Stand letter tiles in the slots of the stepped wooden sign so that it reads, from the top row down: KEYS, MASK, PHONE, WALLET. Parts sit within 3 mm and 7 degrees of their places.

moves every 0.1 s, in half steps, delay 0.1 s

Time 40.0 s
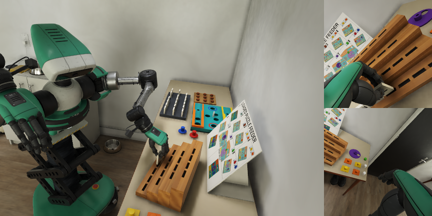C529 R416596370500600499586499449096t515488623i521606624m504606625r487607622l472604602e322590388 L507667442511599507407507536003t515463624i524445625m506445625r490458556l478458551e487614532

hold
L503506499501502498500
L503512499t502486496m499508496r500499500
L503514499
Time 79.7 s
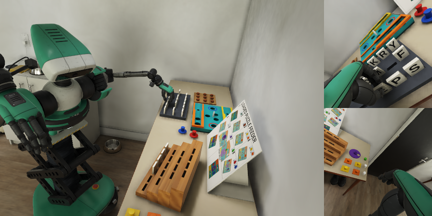C529 R416596370500600499586499449096t515488623i521606624m504606625r487607622l472604602e322591388 L520674589509599508402507518003t515463624i524445626m506444625r490460563l479461557e411642608

Lr500500497l501499498
L500496500r500500497l500500498
L500476500r500500497l500500498
L498452499
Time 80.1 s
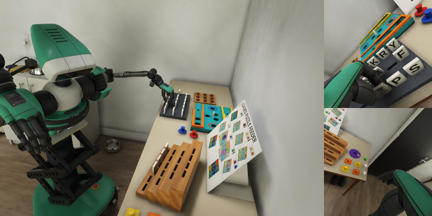C529 R416596371500600499586499449096t515488623i521606624m504606625r487607622l472604602e322591388 L520672589509599508402507518003t515463624i524445626m507444625r490460560l479460554e412642609

L499422495r500499498l500499498e517492503
L498404487e531492502
L497414466
L492438438499502502500r499499498l500499499
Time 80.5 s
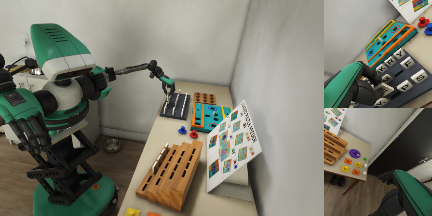C529 R416596371500600499586499449096t515488623i521606624m504606625r487607622l472604602e322591388 L519655586509599508402508518003t515463624i524445626m507444625r490459558l479459552e417640609

L489464411
L487482395502502501500e531486502
L484494389502502501500r500498499e538488499
L485494387500504500500e549484496
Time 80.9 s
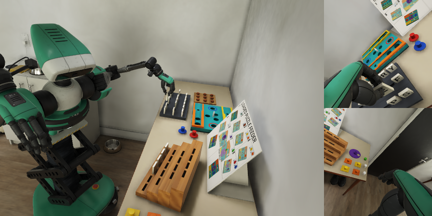C529 R416596370500600499586500449096t515488623i521606624m504606625r487607622l472604602e322591388 L517650565509599509402507520003t515463624i524445626m507444625r490458556l478458551e424636609

L485494387e555476493
L484496389499504502500e564474489
L485496387499504502500e575470483
L485496387500504500500e580468477
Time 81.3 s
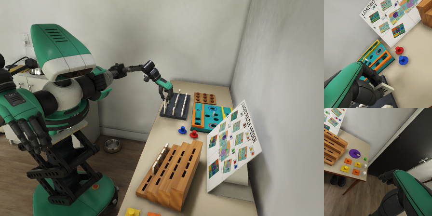C529 R416596371500600499586499449096t515488623i521606624m504606625r487607622l472604602e322591388 L513649541509599508403507522003t515463624i524445626m507444625r490457556l478458551e438631607

L485496387500506500500e584466468
L485496387
L484498389500504500500
L484498389498506499500
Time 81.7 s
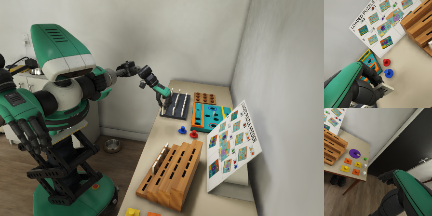C529 R416596371500600499586499449096t515488623i521606624m504606625r487607622l472604602e322591388 L510648517509599508403507525003t515463624i524445626m507444625r490457556l478458551e456623598

L485498387498506499500
L485498387500506500500e582462418
L484500389e573462410
L485500390500504500500e563466407
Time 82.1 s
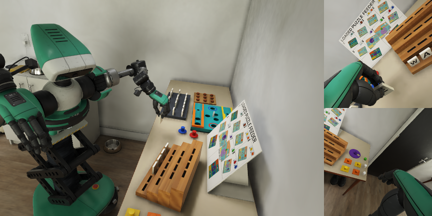C529 R416596370500600499586499449096t515488623i521606624m504606625r487607622l472604602e322591388 L507648492510599508405507529003t515463624i524445626m507444625r490457556l478458551e474615580

L485502390498506499500e554474399
L485502387498506499500e545474394
L485502387
L484504389500504500500
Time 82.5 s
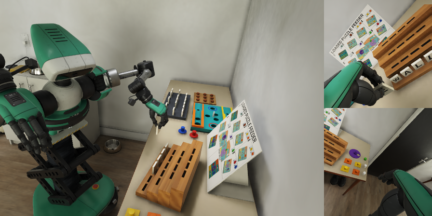C529 R416596371500600499586499449096t515488623i521606624m504606625r487607622l472604602e322591388 L504649468510599508406507532003t515463624i524445626m507444625r490457556l478458551e484610557

L484504389498504499500
L486504388498504499500e509488392
L486504388498504499500e500490392
L485504390e492492394
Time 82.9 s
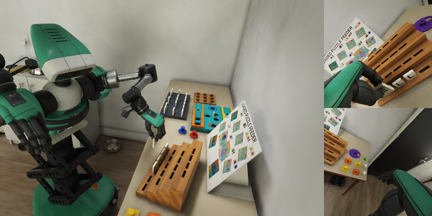C529 R416596370500600499586499449096t515488623i521606624m504606625r487607622l472604602e322591388 L501650444510599508406507535003t515463624i524445626m507444625r490457556l478458551e486607534

L485506390498502499500
L487512395
L491538416498502499500
L494562443
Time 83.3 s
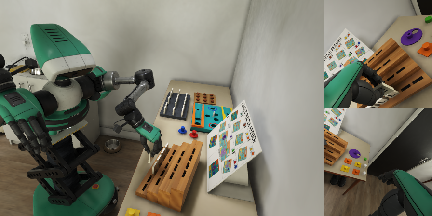C529 R416596370500600499586499449096t515488623i521606624m504606625r487607622l472604602e322591388 L498654422510599508407506536003t515463624i524445626m507444625r490457556l478458551e482609513

L498570471e495528472
L501560491e501522491
L502534501
hold
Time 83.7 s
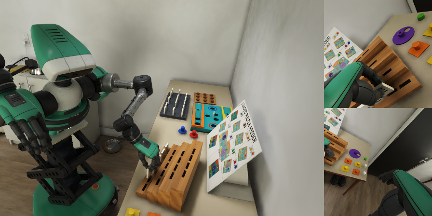C529 R416596370500600499586499449096t515488623i521606624m504606625r487607622l472604602e322591388 L497666418510599507407507536003t515463624i524445626m507444625r490457556l478458551e482614509

hold
L500500500
L502502501
L503508502497496498500
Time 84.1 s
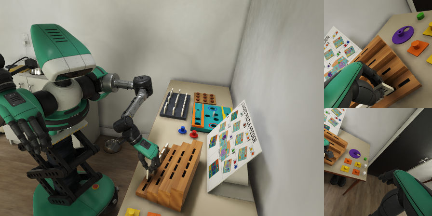C529 R416596370500600499586499449096t515488623i521606624m504606625r487607622l472604602e322591388 L497667419510599507407507536003t515463624i524445626m507444625r490457556l478458551e482614509

L504514500495490497500
L502512501
L500504500
hold
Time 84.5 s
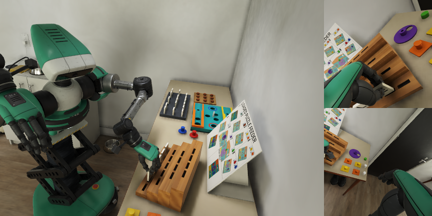C529 R416596370500600499586499449096t515488623i521606624m504606625r487607622l472604602e322591388 L498669419511599505405509531003t515463624i524445626m507444625r490457556l478458551e482616509

hold
L500504500
L502508501501498498500
L502512501
L499514502
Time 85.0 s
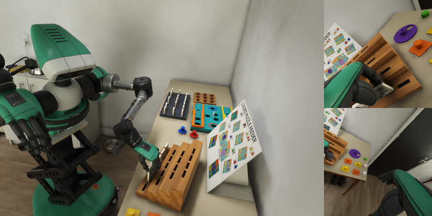C529 R416596370500600499586499449096t515488623i521606624m504606625r487607622l472604602e322591388 L498670419512599506405510531003t515463624i524445626m507444625r490457556l478458551e482616508

L497516501
L499520502
hold
L500502500
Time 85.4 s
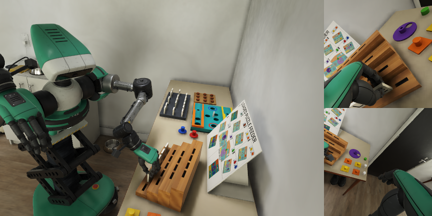C529 R416596370500600499586500449096t515488623i521606624m504606625r487607622l472604602e322591388 L498673419512599506405510531003t515463624i524446626m507444625r490457556l478458551e482618508

hold
hold
Lt501490497i499506498m499506497
L499500502t500497499i500502499m500502499
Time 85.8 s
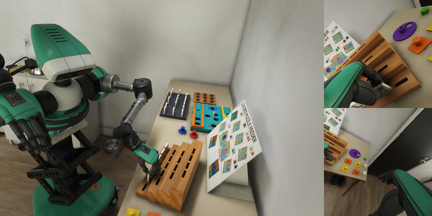C529 R416596370500600499586499449096t515488623i521606624m504606625r487607622l472604602e322591388 L498673419512599506405510531003t515463624i524446626m506444625r490457556l478458551e482618508

Lt500501500i500499500m500499500
Lt500501500m500498500
Lt500501500i499498500m500498500
Lt500502500i500497500m500498500
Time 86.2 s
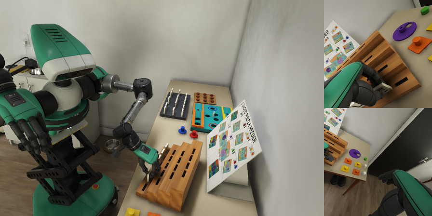C529 R416596370500600499586499449096t515488623i521606624m504606625r487607622l472604602e322591388 L498673419512599506405510531007t515465625i524444626m506442625r490457556l478458551e482618508

Lt500503500i500496500m500497500
L500488500t500502500i500496500m500498500r500501502l500501501
L500468500r500502504
L502450513t500503500i500495500m500496500r500501503l501502505e503472515
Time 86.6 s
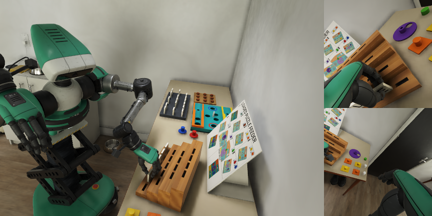C529 R416596370500600499586499449096t515488623i521606624m504606625r487607622l472604602e322591388 L498671419512599506405510531013t515467624i524439626m506440625r490458558l478459552e482617508

L503444534r500503504l501501505e509470536
L509454565r500501505l500501503e518476564
L513474593499500502500l500500502e522484589
L516488609i500500499r500499503l500500502e521492607
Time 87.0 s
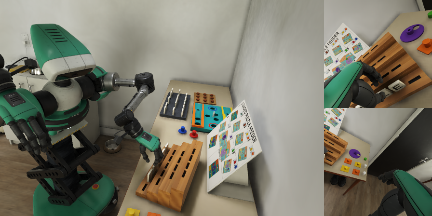C529 R416596370500600500586499449096t515488623i521606624m504606625r487607622l472604602e322591388 L500661431512599505405510531020t515470624i524435626m507436625r490460563l478461557e485612521

L515494613r500500502e514496612
L515498613502498501500r500500502l500500502
L517494614
L517496614502498501500l501500501
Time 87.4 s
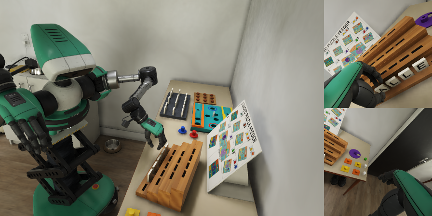C529 R416596370500600500586499449096t515488623i521606624m504606625r487607622l472604602e322591388 L503660455512599505405510530020t515470624i524436625m506436625r490460566l478461559e487612545

L517496614502498501500
L515496613e466508614
L515496613501496503500
L515496613
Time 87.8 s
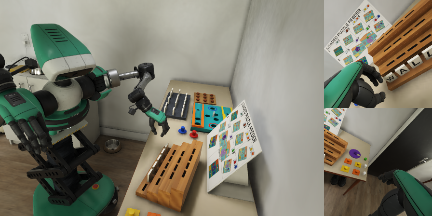C529 R416596370500600499586499449096t515488623i521606624m504606625r487607622l472604602e322591388 L507659479512599505405510528020t515470624i524436625m506436625r490460566l479461560e480615570

L515496613
L517496614502498501500
L518496612502496501500
L516496611
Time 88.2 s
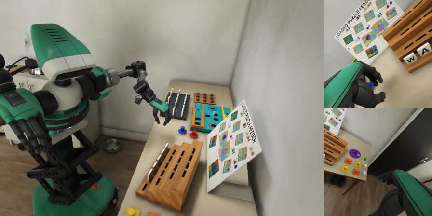C529 R416596371500600499586499449096t515488623i521606624m504606625r487607622l472604602e322591388 L510659503511599505404509527020t515470624i524436625m506436625r490460566l479461560e465621591

L516496611502498501500
L516496611502496501500e407532557
L516498611e410534547
L516498611e413534538
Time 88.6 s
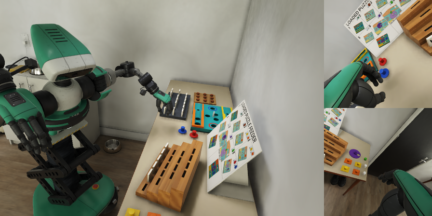C529 R416596370500600500586500449096t515488623i521606624m504606625r487607622l472604602e322591388 L513658527510599506403508525020t515470624i524436625m506436625r490460566l479461560e445628604

L518496612500498500500e415532527
L517498614500496500500e424528519
L517498614502496501500e435524513
L518496612e444518509
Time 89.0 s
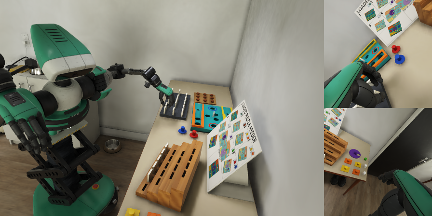C529 R416596371500600499586499449096t515488623i521606624m504606625r487607622l472604602e322591388 L517658551510599507403508523020t515470624i524436625m506436625r490460566l479461560e428634609

L516498611500496500500e451516504
L516498611e459514504
L517498614e469510501
L517500614502498501500e481506501
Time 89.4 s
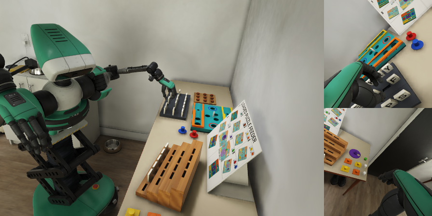C529 R416596370500600499586499449096t515488623i521606624m504606625r487607622l472604602e322591388 L521657575509599506403508522020t515470624i524436625m506436625r490460566l479461560e419637609

L516500611502496501500e488506500
L516498611e496506500
L518498612503498499500e503504499
L517500614503498499500e509498501
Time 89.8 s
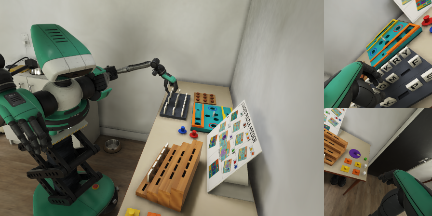C529 R416596370500600499586499449096t515488623i521606624m504606625r487607622l472604602e322591388 L524657599509599507402507520020t515470624i524436625m506436625r490460566l479461560e418638609

L517500614e514498499
L515500613e523494500
L516498611500498500500e533490498
L515508606e536490498
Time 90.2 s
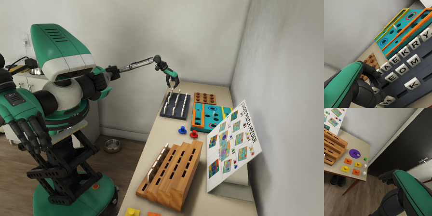C529 R416596371500600499586499449096t515488623i521606624m504606625r487607622l472604602e322591388 L527657624508599507402507519020t515470624i524436625m506436625r490460566l479461560e423637609

L516520592503498499500e537492496
L512536567
L505548535
L499544513
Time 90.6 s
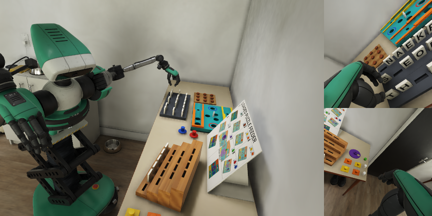C529 R416596371500600499586499449096t515488623i521606624m504606625r487607622l472604602e322591388 L530665638508599507402507519020t515470624i524436625m506436625r490460566l479461560e429636608

L499522502
hold
hold
hold
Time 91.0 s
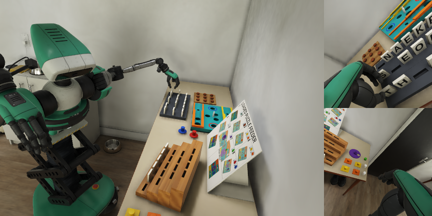C529 R416596370500600499586499449096t515488623i521606624m504606625r487607622l472604602e322591388 L530668638509599508402507519020t515470624i524436625m506436625r490460566l479461560e428637608

L499510497
L500522496t500497500i500501500m500503500
L499526497t500495500i500504500m500505500
L498526499t500495500m500505500
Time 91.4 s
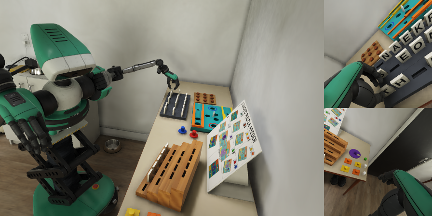C529 R416596370500600499586499449096t515488623i521606624m504606625r487607622l472604602e322591388 L530671638509599508402507519015t515468625i524437625m506438625r490460566l479461560e427638608

L500518500t500495500i500504500m500505500
L500510500t500495500i500504500m500505500
Lt500495500i500504500m500505500
Lt500500499i500504501m500501500
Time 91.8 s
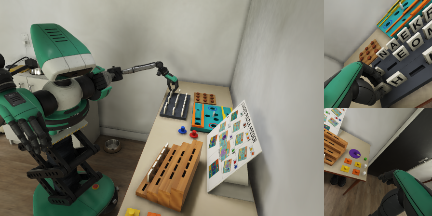C529 R416596370500600499586499449096t515488623i521606624m504606625r487607622l472604602e322591388 L530674638509599508402507519006t515463625i524442625m507443626r490460566l479461560e427638608

Lt500501499i500504500
Li500506500
Lt501494499i499502499m500503499
L500500500t502487497i499503498m499505498r500500498l500500498
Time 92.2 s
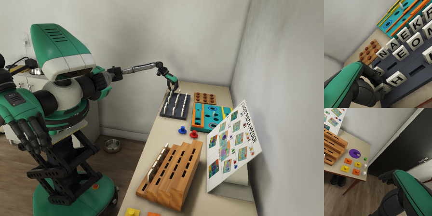C529 R416596371500600499586499449096t515488623i521606624m504606625r487607622l472604602e322591388 L530674638509599508402507519006t514465624i524446626m507444626r490460566l479461560e427638608

Lt502483495i498504498m499507497r500500497
Li498507497m499508496r500500497l501500497
L500496500r500500497
L500476500r500500497l501500498
